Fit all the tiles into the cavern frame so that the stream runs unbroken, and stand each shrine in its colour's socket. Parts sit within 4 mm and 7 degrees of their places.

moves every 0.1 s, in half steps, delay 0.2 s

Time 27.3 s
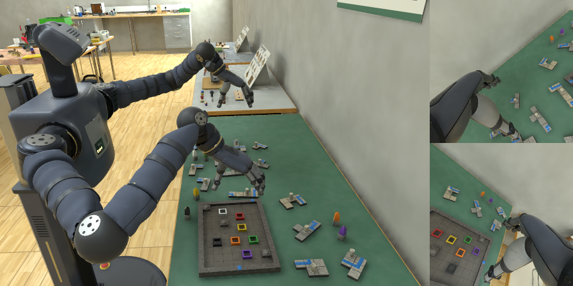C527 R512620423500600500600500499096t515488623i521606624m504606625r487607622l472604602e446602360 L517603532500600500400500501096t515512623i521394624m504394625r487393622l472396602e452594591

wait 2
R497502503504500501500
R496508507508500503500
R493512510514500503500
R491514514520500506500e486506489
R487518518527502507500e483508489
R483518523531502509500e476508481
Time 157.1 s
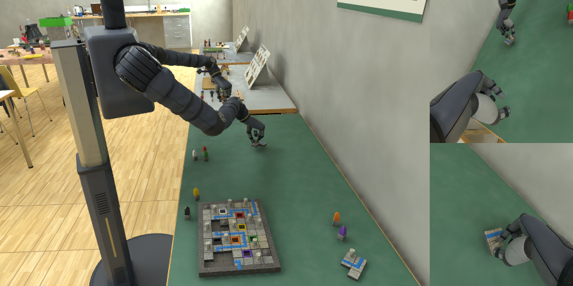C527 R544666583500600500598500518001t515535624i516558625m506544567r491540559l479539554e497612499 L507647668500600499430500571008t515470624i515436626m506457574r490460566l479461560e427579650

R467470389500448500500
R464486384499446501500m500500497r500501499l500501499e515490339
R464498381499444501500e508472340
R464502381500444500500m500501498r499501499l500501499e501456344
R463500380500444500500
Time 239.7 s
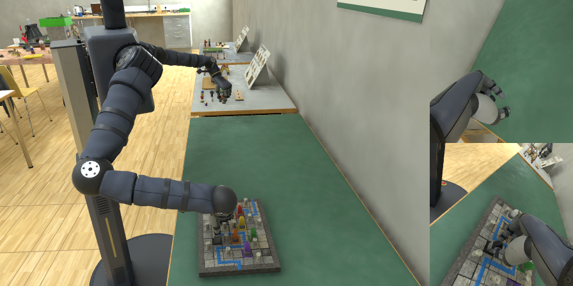C527 R498667431500600502497498600002t515535624i516559625m506545563r490543556l478542551e427599406 L507647668500600500430500571008t515470624i515436626m506457574r490460566l479461560e427579650

R500508500
hold
hold
hold
Rt501508498i501492498
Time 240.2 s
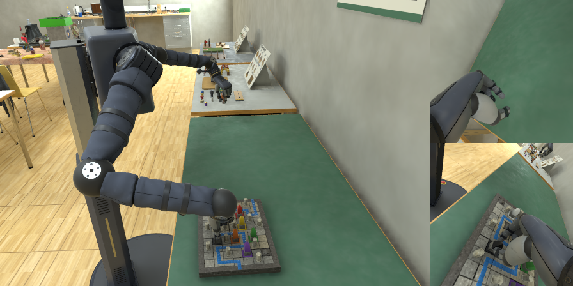C527 R498668431500600502497498600002t515535624i516559625m506545563r490543556l478542551e428599406 L507647668500600500430500571008t515470624i515436626m506457574r490460566l479461560e427579650

Rt500501500i500499500
Rt500498500i500501500
Rt500497500i500502500
Ri500502499
hold
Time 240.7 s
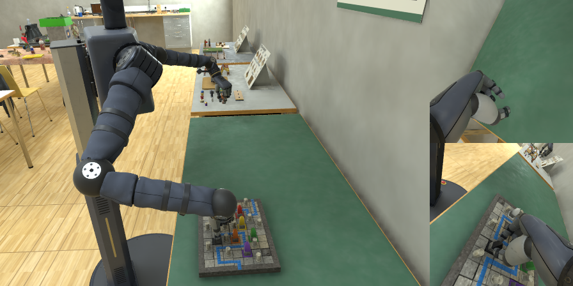C527 R498668431500600502497498600005t515532624i516561626m506545563r490543556l478542551e428599406 L507647668500600500430500571008t515470624i515436626m506457574r490460566l479461560e427579650

Rm500500502r500499502l500499501
Rt500499500i499502500m500498504r500498504l501498503
R500494500m500499507r500497505l501498506
R500484500m500500505r500499506l501498504
R501466499m500500503l500500502
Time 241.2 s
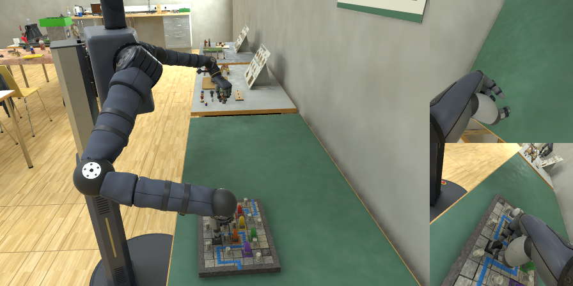C527 R498668431500600502497498600007t515531624i515563625m507543567r490541559l479540554e427599406 L507647668500600500430500571008t515470624i515436626m506457574r490460566l479461560e427579650

R507444496m500500502r500501503l500500502
R521430485m500500502r500500502
R540426469499500501500m500500502r500500502
R560426455m500500502l500500502
R577430444499500501500m500500502r500499501
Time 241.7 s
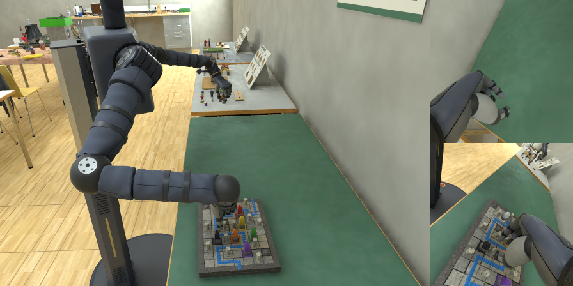C527 R502652427500600501497499600008t515531624i515564625m507543571r490541565l478539558e430594402 L507647668500600500430500571008t515470624i515436626m506457574r490460566l479461560e427579650

R575444442m499500502r500499501
R565464449499500501500
R547482465m500500501l501500500
R526494480
R509500492
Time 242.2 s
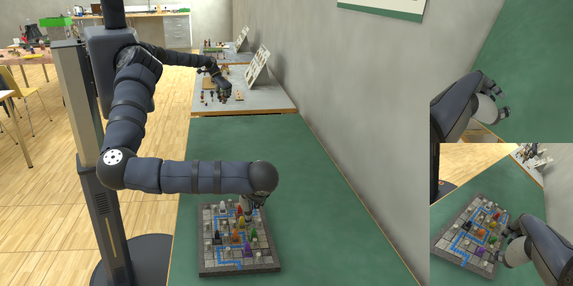C527 R520640415499600501497499600008t515531624i515564625m506543573r490540566l478539559e446588397 L507647668500600500430500571008t515470624i515436626m506457574r490460566l479461560e427579650

hold
R500500500
hold
hold
hold
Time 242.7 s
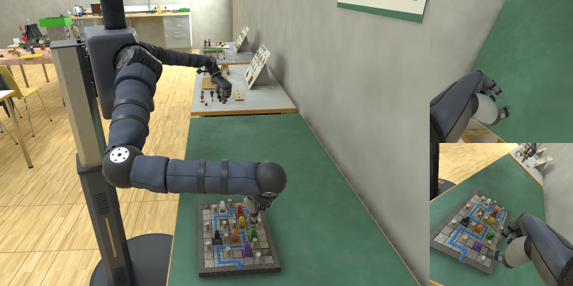C527 R522639413499600500497500600008t515531624i515564625m507543574r490540566l479539559e450587397 L507647668500600500430500571008t515470624i515436626m506457574r490460566l479461560e427579650

hold
hold
hold
hold
hold
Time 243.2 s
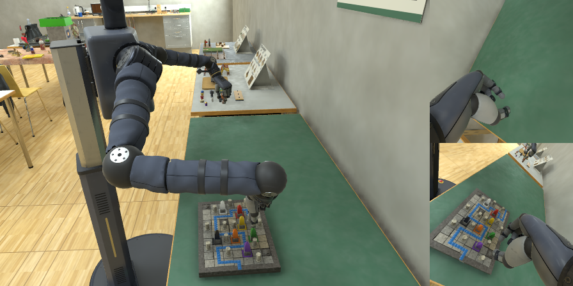C527 R522640413500600500497500600008t515531624i515564625m507543574r490540566l479539559e450587397 L507647668500600500430500571008t515470624i515436626m506457574r490460566l479461560e427579650

done
